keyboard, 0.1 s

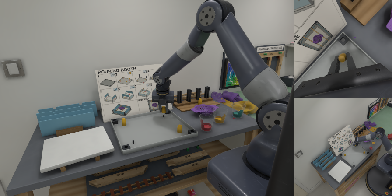R 79 393 895, 7 94 34, 98 0 -18, 23. Base. Camera 443, -1 34 94, 100 4 0

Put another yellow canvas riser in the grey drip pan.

> f5 x23
